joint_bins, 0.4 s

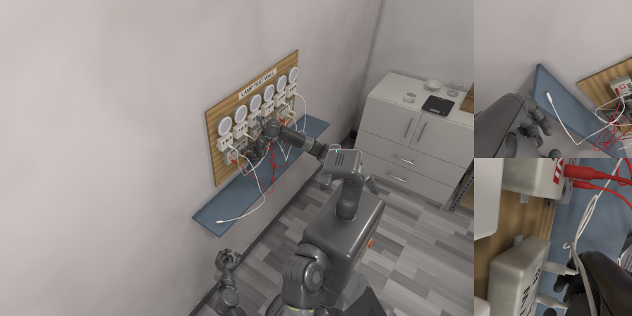R joints 61 41 -39 88 73 -83 146, 598 -202 1072, 50 80 -34, 0 -39 -92, 11, tips 17 29 107, 17 66 107, 7 44 72, -10 40 65, -22 39 57. L joints -32 47 17 130 106 -38 44, 316 198 1009, 7 -100 -6, -94 -8 33, 9, tips 17 -30 106, 17 -64 108, 6 -43 74, -10 -40 66, -21 -38 59. Torso joints 336. Base. Camera -169 691 2149, 49 -55 -68, -78 -63 -5

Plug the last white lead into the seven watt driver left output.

126 130 129 132 128 128 130 0 129 135 125 130 121 126 128 128 126 128 128 126 129 129 126 128 128 128 128 128 128 128 23 128 128 128 128 128 128 128 128 128 128 128 128 128 128 128 128 128 128 128
